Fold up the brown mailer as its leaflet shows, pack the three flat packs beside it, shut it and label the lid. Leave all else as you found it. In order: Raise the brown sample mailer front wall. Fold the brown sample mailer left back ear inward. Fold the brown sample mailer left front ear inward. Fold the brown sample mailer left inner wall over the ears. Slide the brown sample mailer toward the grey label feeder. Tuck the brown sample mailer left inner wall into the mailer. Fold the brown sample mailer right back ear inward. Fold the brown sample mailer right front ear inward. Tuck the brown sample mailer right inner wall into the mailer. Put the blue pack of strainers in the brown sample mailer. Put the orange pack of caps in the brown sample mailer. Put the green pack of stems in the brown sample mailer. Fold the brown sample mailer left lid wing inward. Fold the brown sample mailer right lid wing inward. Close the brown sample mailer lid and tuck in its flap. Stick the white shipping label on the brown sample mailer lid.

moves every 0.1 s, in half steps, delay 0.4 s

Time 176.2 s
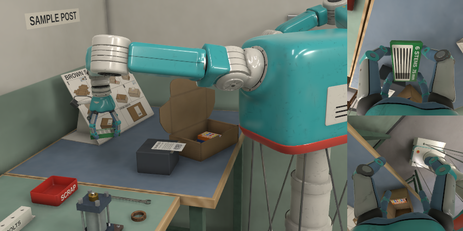C517 R590597624500600500481500402101t500443623i558500623m500557623r443500623e655518644 L439605559500600500414500551077t500547623i542500623m500457623r455500623e459532492

R504498498500502500500 L501498523502504501500i484502497m498515498r517502497 B499519507
R508498498500504500500 L504498522500504500500i484502497m498515498r517502497
R510498500 L503496514500504500500i484502497m498515498r517502497
R508496498500502500500 L502496511i484502497m498515498r517502497
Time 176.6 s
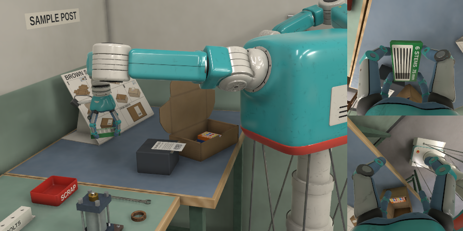C517 R587597623500600500484500401101t500443623i558500623m500557623r443500623e652518646 L439605560500600500414500552077t500547623i542500623m500457623r455500623e459537492

R507496497 L502496508500502500500i484502497m498515498r517502497
R504498501500502500500 L503498507i484502497m498515498r517502497
Li484502497m498515498r517502497
R501498498 L500498500i484502497m498515498r517502497
